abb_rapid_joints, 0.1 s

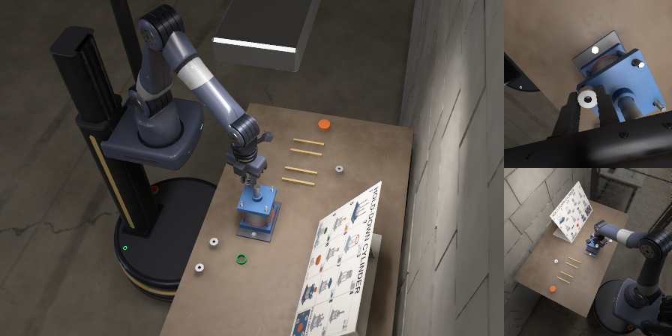R joints 27 30 92 0 58 80, 442 -192 145, 1 0 -100, 96 -29 1, 24. Torso joints 532. Base. Camera 755 -1036 1345, -21 58 -78, 96 27 -5
MoveAbsJ [26.9,29.6,91.7,0.1,58.3,79.7], vmax, fine, tool0;
g_MoveTo 23.6;
Set_torso [532.1];
Set_base [0.0,0.0,0.0];

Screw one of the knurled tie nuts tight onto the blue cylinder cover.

MoveAbsJ [27.1,29.8,91.3,0.7,58.8,105.7], vmax, fine, tool0;
g_MoveTo 19.7;
